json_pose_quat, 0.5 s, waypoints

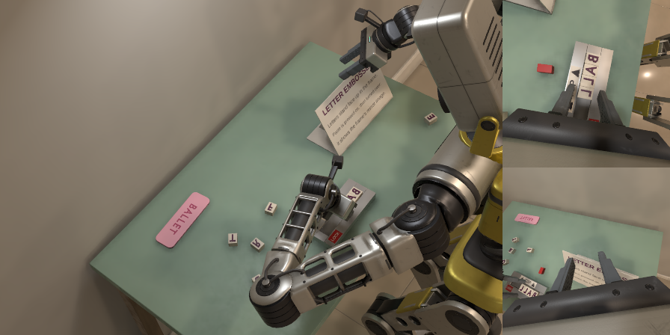R 460 -155 220, 60 35 -72, 51 -86 0, 44. L 301 103 46, 0 -44 -90, -100 1 0, 44. Base. Camera -185 870 1445, 42 -42 -80, -79 -61 -9
{"right": {"position": [0.460, -0.155, 0.220], "rotation": [0.098, -0.894, -0.246, -0.360], "gripper": 0.044}, "left": {"position": [0.301, 0.103, 0.046], "rotation": [0.161, 0.686, -0.692, 0.159], "gripper": 0.044}, "base": [0.000, 0.000, 0.000]}

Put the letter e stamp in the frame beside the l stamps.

{"right": {"position": [0.387, -0.208, 0.160], "rotation": [0.022, -0.969, -0.089, -0.231]}, "left": {"position": [0.326, 0.167, 0.096], "rotation": [0.148, 0.797, -0.543, 0.220]}}
